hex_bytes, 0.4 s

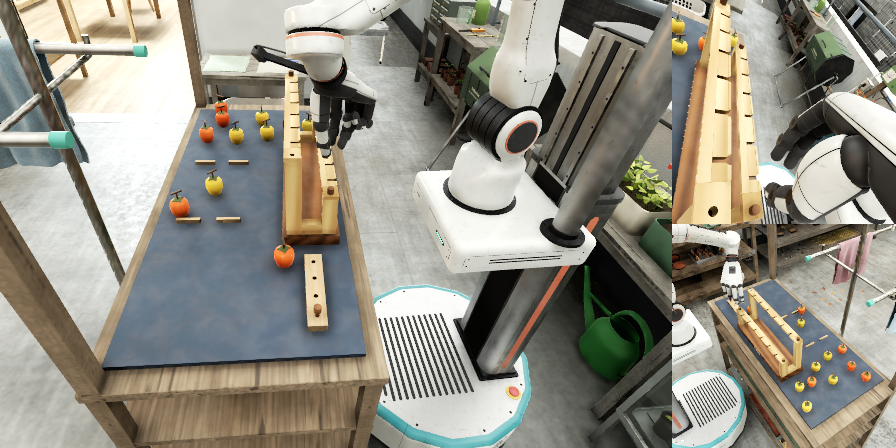R 15 421 769, -1 100 2, 44 -1 90, 30, tips 22 41 176, 34 91 178, 9 92 177, -14 57 94, -30 55 84. Base. Camera 1484, 4 64 76, 100 -6 0

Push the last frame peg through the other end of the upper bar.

635414A407F480A69EC88800800800800800800800800800800800800800800800800800800
